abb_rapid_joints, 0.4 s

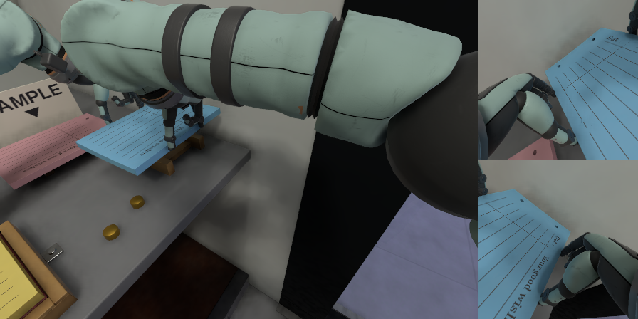R joints 140 13 -84 55 113 -107 135, 631 153 102, 9 18 -98, 90 -44 0, 48, tips 7 -2 104, 10 81 105, 5 36 61. L joints 110 76 -63 66 134 -86 22, 701 307 100, -9 -19 -98, -91 40 1, 47, tips 7 1 104, 9 -81 105, 6 -36 61. Torso joints 70. Base. Head 6 16. Camera 300 11 310, 77 10 -63, 10 -99 -4
T_ROB_R: MoveAbsJ [140.4,12.6,-84.2,54.6,112.6,-106.7,135.4], vmax, fine, tool0;
T_ROB_R: g_MoveTo 47.9;
T_ROB_R: Set_thumb [6.9,-1.7,104.2];
T_ROB_R: Set_index [9.6,81.2,105.2];
T_ROB_R: Set_middle [5.4,36.4,61.3];
T_ROB_L: MoveAbsJ [109.7,75.5,-63.4,66.1,133.5,-85.8,22.5], vmax, fine, tool0;
T_ROB_L: g_MoveTo 47.2;
T_ROB_L: Set_thumb [7.0,1.0,104.1];
T_ROB_L: Set_index [9.5,-81.1,104.8];
T_ROB_L: Set_middle [5.6,-36.4,61.2];
Set_torso [70.4];
Set_base [0.0,0.0,0.0];
Set_head [6.1,16.1];

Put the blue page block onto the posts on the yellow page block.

T_ROB_R: MoveAbsJ [140.8,12.5,-84.2,55.0,112.8,-106.7,135.9], vmax, fine, tool0;
T_ROB_R: g_MoveTo 45.7;
T_ROB_R: Set_thumb [13.0,-0.4,104.9];
T_ROB_R: Set_index [12.7,79.2,106.0];
T_ROB_R: Set_middle [5.4,36.6,61.6];
T_ROB_L: MoveAbsJ [109.7,76.3,-63.1,67.4,133.9,-85.5,22.6], vmax, fine, tool0;
T_ROB_L: g_MoveTo 45.9;
T_ROB_L: Set_thumb [12.4,0.7,104.6];
T_ROB_L: Set_index [12.6,-79.1,105.6];
T_ROB_L: Set_middle [5.6,-36.3,61.7];
Set_base [-48.8,19.5,7.0];
Set_head [6.2,16.2];
